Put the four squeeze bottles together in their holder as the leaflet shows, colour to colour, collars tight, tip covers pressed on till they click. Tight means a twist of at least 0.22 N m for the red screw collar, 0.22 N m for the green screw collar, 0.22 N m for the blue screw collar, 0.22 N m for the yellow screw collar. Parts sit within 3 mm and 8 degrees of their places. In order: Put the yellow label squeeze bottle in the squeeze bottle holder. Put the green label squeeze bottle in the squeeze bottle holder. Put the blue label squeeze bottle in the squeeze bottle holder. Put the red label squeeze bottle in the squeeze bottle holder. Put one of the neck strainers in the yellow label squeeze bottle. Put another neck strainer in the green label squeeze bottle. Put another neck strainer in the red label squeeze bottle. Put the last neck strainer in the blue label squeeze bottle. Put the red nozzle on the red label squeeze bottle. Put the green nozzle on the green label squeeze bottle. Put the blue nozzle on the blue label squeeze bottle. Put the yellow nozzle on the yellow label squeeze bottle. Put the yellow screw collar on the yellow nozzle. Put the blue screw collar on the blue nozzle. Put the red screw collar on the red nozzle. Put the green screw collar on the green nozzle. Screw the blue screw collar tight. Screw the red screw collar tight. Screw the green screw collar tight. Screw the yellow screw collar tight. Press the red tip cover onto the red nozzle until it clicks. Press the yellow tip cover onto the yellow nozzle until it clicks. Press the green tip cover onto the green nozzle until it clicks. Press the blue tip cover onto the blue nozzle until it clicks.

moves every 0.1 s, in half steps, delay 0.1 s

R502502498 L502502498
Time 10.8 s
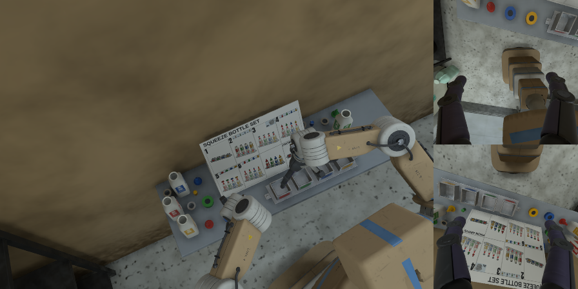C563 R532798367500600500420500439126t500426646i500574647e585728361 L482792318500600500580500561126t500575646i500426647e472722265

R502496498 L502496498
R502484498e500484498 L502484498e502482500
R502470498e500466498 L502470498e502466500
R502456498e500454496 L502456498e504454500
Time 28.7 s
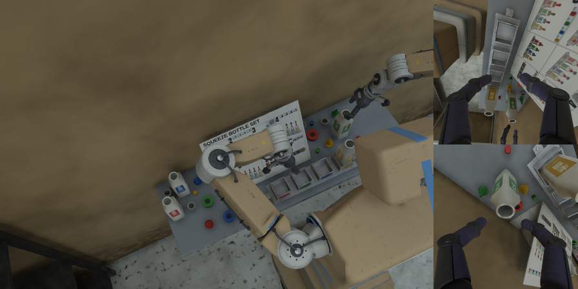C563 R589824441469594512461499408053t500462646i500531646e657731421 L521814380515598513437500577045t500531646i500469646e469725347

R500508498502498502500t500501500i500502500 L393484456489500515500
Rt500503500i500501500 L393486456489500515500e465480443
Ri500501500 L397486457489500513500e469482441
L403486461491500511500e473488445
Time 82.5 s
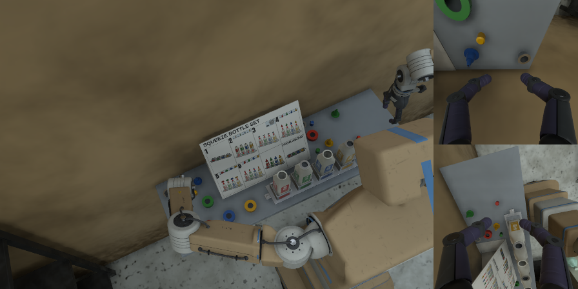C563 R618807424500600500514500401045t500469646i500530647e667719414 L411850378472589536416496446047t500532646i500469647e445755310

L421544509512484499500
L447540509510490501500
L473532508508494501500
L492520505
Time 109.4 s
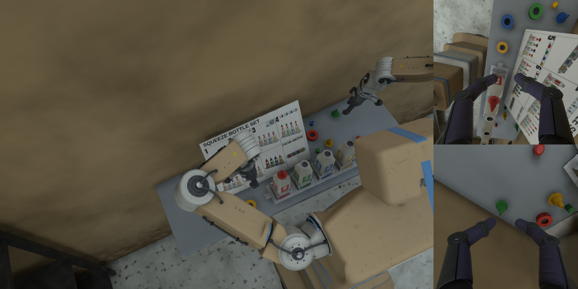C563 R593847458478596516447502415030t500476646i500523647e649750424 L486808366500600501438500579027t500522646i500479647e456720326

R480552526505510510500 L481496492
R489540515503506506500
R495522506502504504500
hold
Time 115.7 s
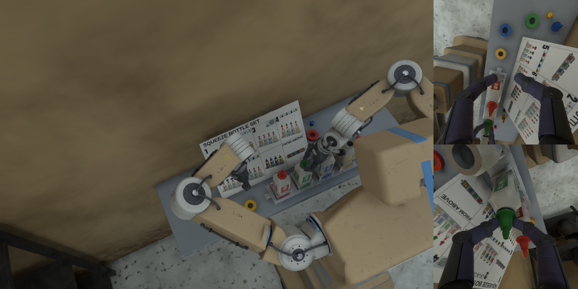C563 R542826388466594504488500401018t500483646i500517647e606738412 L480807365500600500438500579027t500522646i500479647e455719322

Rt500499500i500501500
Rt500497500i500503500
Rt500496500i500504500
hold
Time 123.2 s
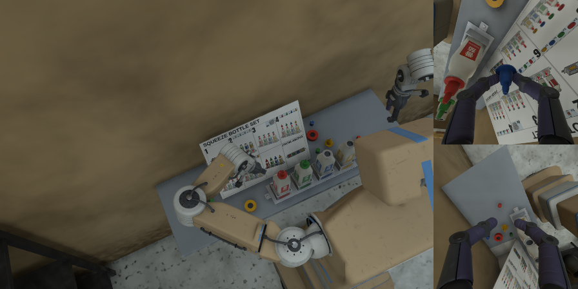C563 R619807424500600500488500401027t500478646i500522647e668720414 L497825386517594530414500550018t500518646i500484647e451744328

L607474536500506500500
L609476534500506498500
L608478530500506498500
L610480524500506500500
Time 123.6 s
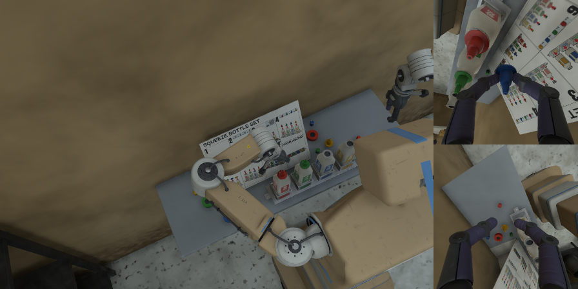C563 R619807424500600500488500401027t500478646i500522647e668720414 L519820394518594529416500554018t500518646i500484647e464740346

L613484516500506500500e591480564
L614492506500506498500
L612498500502506498500
L605506493
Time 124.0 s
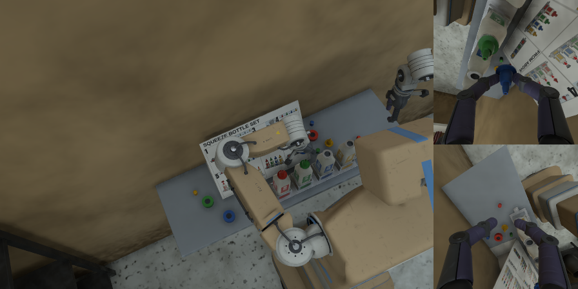C563 R619807424500600500488500401027t500478646i500522647e668720414 L545816398520594527419501558018t500518646i500484647e486737361

L591512490502502500500
L563520490500502500500
L541522492
L517516493
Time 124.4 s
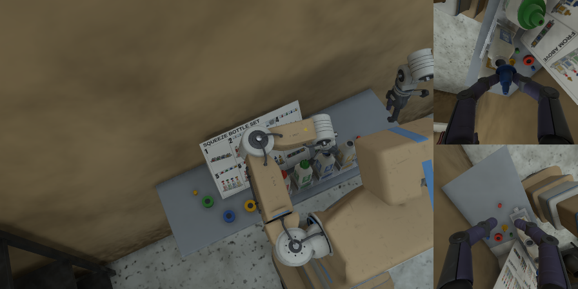C563 R619807424500600500488500401027t500478646i500522647e668720414 L561818397520594527420500560018t500518646i500484647e498739366

hold
hold
hold
hold
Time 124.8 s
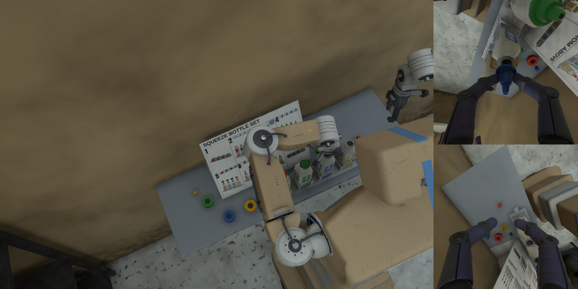C563 R619807424500600500488500401027t500478646i500522647e668720414 L563820397521594527420500560018t500518646i500484647e500740366

hold
hold
L498502498
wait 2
L498510498498500498500
L498518500496500496500
L498524500496500496500
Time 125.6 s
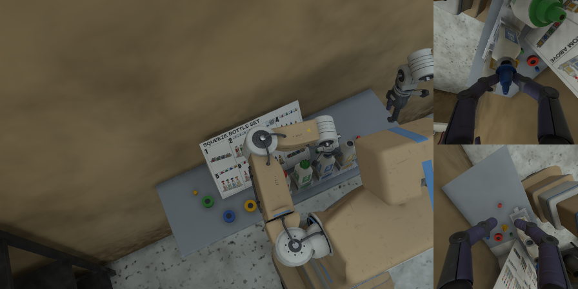C563 R619807424500600500488500401027t500478646i500522647e668720414 L563822397521594526420502560018t500518646i500484647e499741366

L498524498
L498520496
L500514498t500497499i500504499
L500508498t500499500i500501500
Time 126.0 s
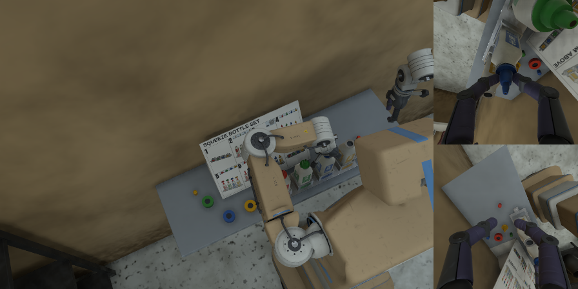C563 R619807424500600500488500401027t500478646i500522647e668720414 L563826397523594525420503560018t500518646i500484647e498744366

Lt500501500i500499500
Lt500503500i500497500
Lt500505500i500495500
hold
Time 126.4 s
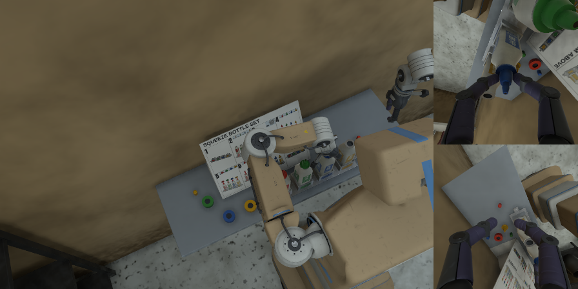C563 R619807424500600500488500401027t500478646i500522647e668720414 L563826397523594525420503560022t500520647i500481647e498745366

Lt500502500
Li500499499
Lt500499499
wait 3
R482516500t500498500i500502500 L498486498
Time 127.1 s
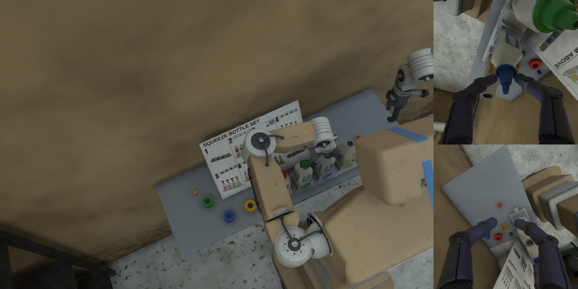C563 R619807424500600500488500401027t500478646i500522647e668720414 L563826397523594525420503560027t500522646i500478646e498745366

R463534505 L496468496
R445552511 L485456491498500502500
R433562512 L469456483e477456488
R425570513 L442460471496500504500e456460480
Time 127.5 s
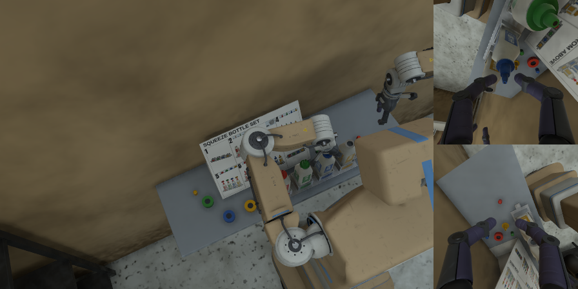C563 R611815426500600500488500401031t500476646i500523647e661723417 L561819396522594525420503560027t500522646i500478646e497741366

R420574515 L417466459493500507500e434464470
R420574515 L399474457489500509500e423468461
R421576513 L393480458489502509500e420470453
R420572515 L391484460489502509500e430464448
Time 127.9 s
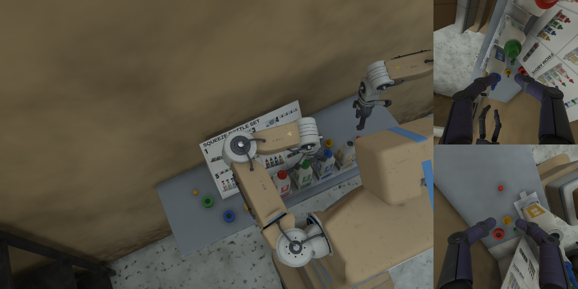C563 R595830429501600499488499401031t500476646i500524647e642732422 L544812388518596520420502560027t500522646i500478646e485733360

R424572517 L391490460487500511500e433462444
R431570512 L389492458487500511500
R444568503 L393494458487500511500e445474441
R463568489 L393494456487500511500e453470438
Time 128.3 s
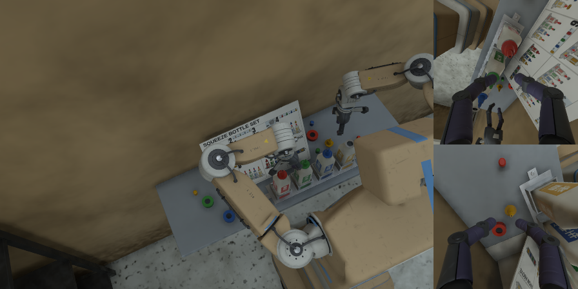C563 R579844432501600499488499401031t500476646i500524647e625744421 L521810380512598513420502560027t500522646i500478646e470727348

R482566480 L393494458487500511500e455478438
R494554481 L393494458489502511500e461480438
R497542488 L393494460489500511500e467478439
R501524494 L403494461491500509500e471484441
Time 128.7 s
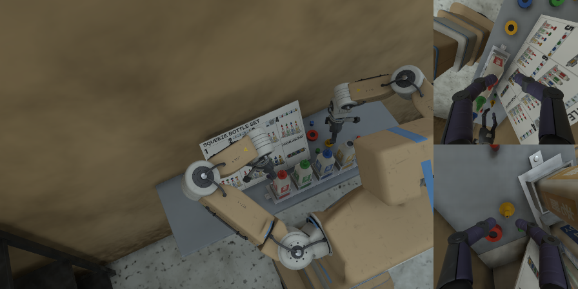C563 R576856429500600500488500401031t500476646i500524647e618753418 L498808371505600505420501560027t500522646i500478646e460722335

L417494467493500507500e474496450
L434496474495500506500e485490461
L455498482496500504500e496482474
L477498490
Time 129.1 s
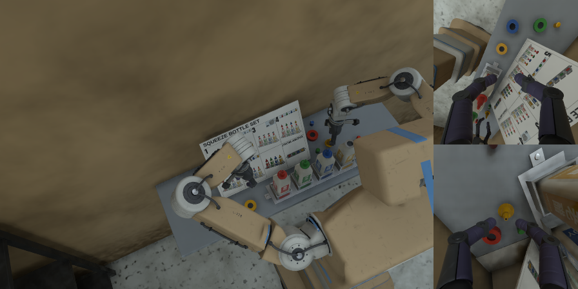C563 R575858429500600500488500401031t500476646i500524647e617756418 L482807365501600501420501560027t500522646i500478646e455720323

hold
L500502498500500502500
L502502498
hold
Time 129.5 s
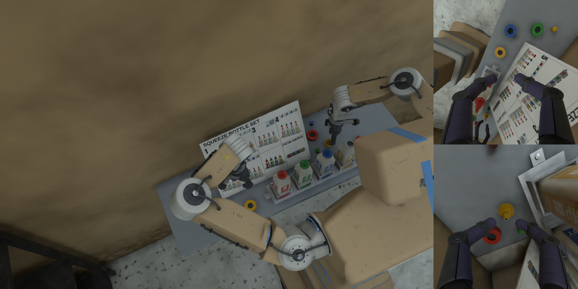C563 R575858429500600500488500401031t500476646i500524647e617756418 L480807365500600500420500560027t500522646i500478646e455719321

R500506498
R500514498
R500530498
R502544498
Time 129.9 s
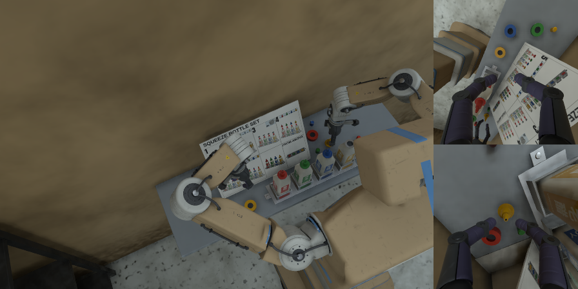C563 R575860429500600500488500401031t500476646i500524647e617756417 L480807365500600500420500560027t500522646i500478646e455719322

R502546498
R500536498
R502524498
R502516498
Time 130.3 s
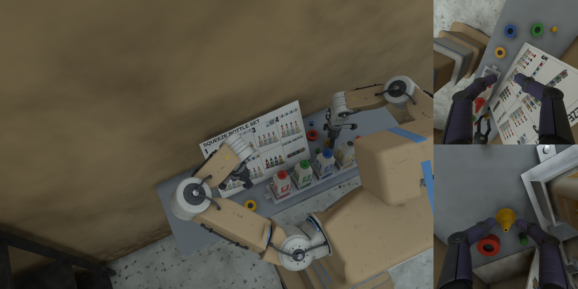C563 R575868429500600500488500401031t500476646i500524647e615763415 L480807365500600500420500560027t500522646i500478646e455719322

hold
hold
hold
Rt500506500i500494500
hold
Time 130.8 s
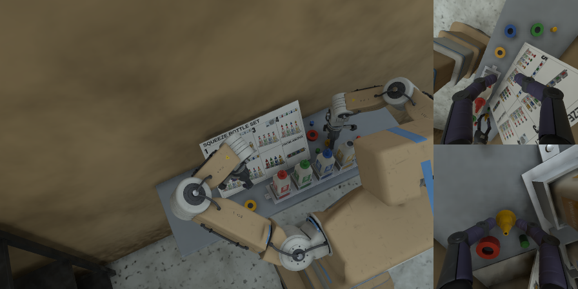C563 R575869429500600500488500401031t500476646i500523647e615764415 L480807365500600500420500560027t500522646i500478646e455719322

Rt500506500i500494500
Rt500506500i500494500
Rt500501499i500498499
Rt500504498i500494497
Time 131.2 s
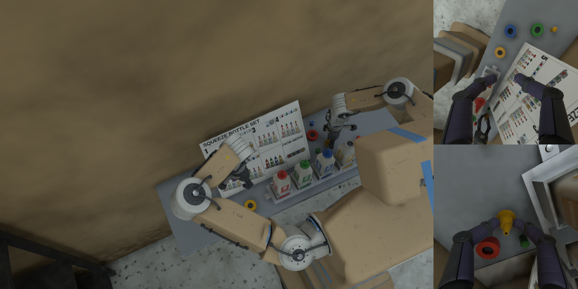C563 R575869429500600500488500401019t500483647i500518648e615764415 L480807365500600500420500560027t500522646i500478646e455719322

Rt500504498i500492497
Rt500505498
hold
hold
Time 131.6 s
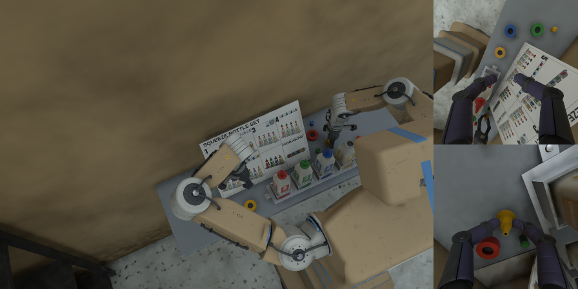C563 R575869429500600500488500401018t500483646i500517646e615764415 L480807365500600500420500560027t500522646i500478646e455719322

R500482500
R498460500
R494436501
R492420499
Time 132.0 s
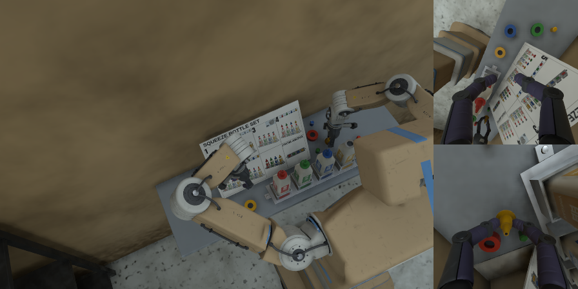C563 R575864429500600500488500401018t500483646i500517647e615761416 L480807365500600500420500560027t500522646i500478646e455719322

R495408490e515428509
R506406478e521426512
R515406469e527428508
R519404466e534430507
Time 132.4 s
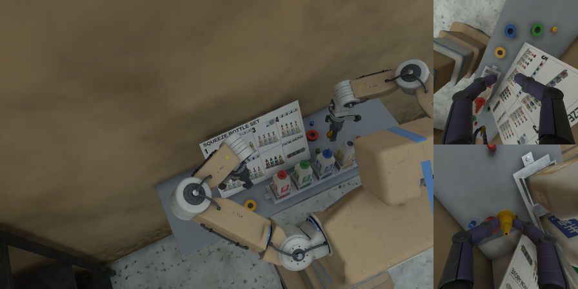C563 R574845426500600501488501401018t500483646i500517647e619748419 L480807365500600500420500560027t500522646i500478646e455719322

R521400462e536428503
R522406460e528432496
R526420454
R531436449
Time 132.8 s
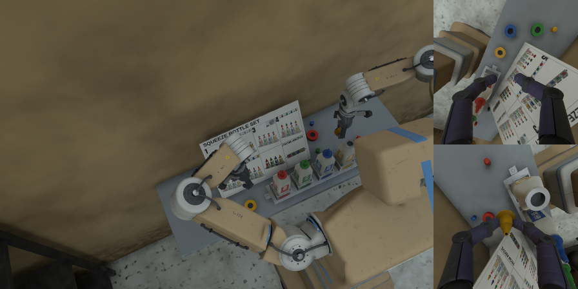C563 R578825419499600501488501401018t500483646i500517647e626733420 L480807365500600500420500560027t500522646i500478646e455719322

R535462445
R533486447
R525508462
R516520477
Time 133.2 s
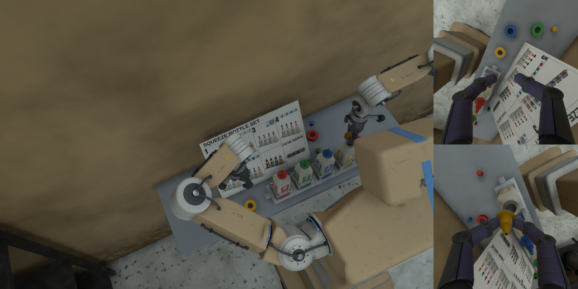C563 R585818408500600501488501401018t500483646i500517647e632727419 L480807365500600500420500560027t500522646i500478646e455719322

R507516489
hold
hold
hold
R502512498498500502500
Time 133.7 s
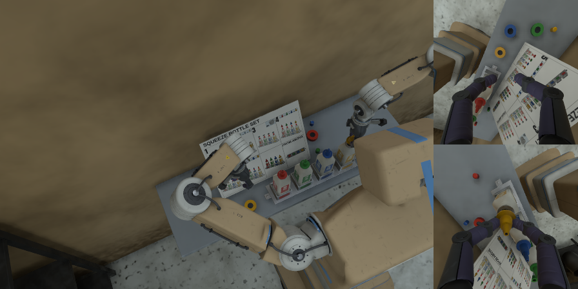C563 R586820407500600500488500401018t500483646i500517647e632728420 L480807365500600500420500560027t500522646i500478646e455719322

R504520498496500504500
R504524500
R502524500
R500522498
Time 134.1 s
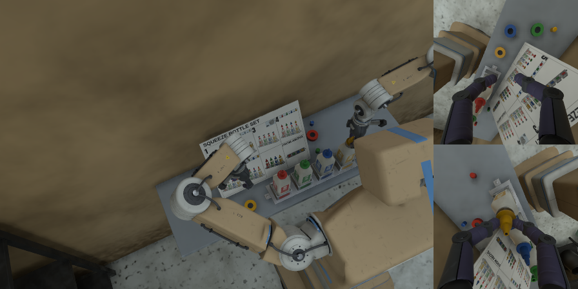C563 R586823407499600498488498401018t500483646i500517647e634731421 L480807365500600500420500560027t500522646i500478646e455719322

R500516498t500503499i500495498
Rt500501500i500498500
R502504498t500499500i500501500
Rt500497500i500503500
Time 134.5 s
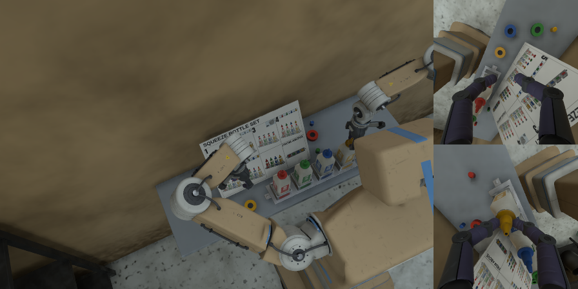C563 R586826407499600498488498401018t500483646i500518647e633733421 L480807365500600500420500560027t500522646i500478646e455719322

Rt500496500i500504500
Rt500497500i500503500
hold
hold
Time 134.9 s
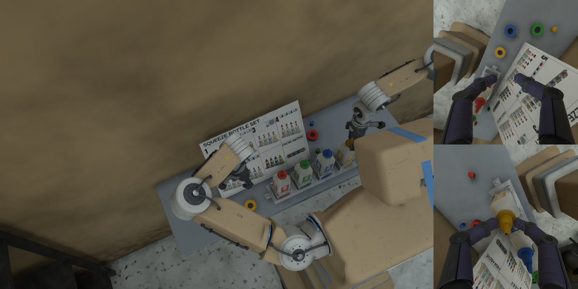C563 R586826407498600498488498401026t500478646i500522647e633733421 L480807365500600500420500560027t500522646i500478646e455719322

hold
Rt500499500
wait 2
R500484498 L504524496504502496500t500513500i500488500
R502468498 L507552495507506493500t500516500i500485500
R510458501 L509580491513510485500t500513500
R526456506 L511596491520514480500
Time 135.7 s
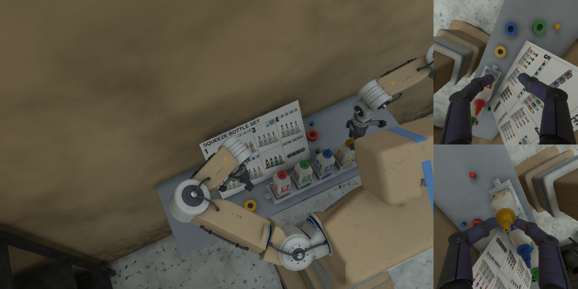C563 R586822407498600498488498401028t500478646i500522647e635730420 L481814364504600503422501562050t500535646i500468647e451726320

R549460518e555464495 L513602489522516476500i500497500e459594442
R571466532500500498500e575466493 L513604489524516474500
R588470544e590462486 L511606489526516474500e476596432
R594472548502500498500e592468480 L509602491528516476500
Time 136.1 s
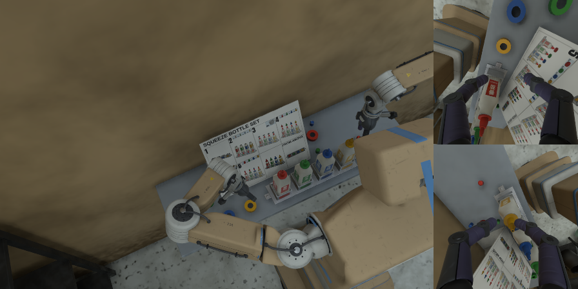C563 R595814411498600499488499401028t500478646i500522647e645724420 L484832363520597514429505570057t500537646i500463647e445740311

R588474546 L507596491526514480500
R577478541 L507588493524510484500
R559484533 L505572494519506490500
R540490522 L500548496512504495500
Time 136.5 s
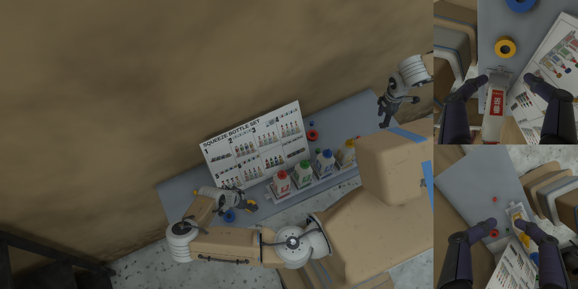C563 R613808421498600500488499401028t500478646i500522647e664720416 L486852362536589527437502578058t500537646i500463647e444755303

R521496510 L500526496
hold
R502502500502500498500
hold
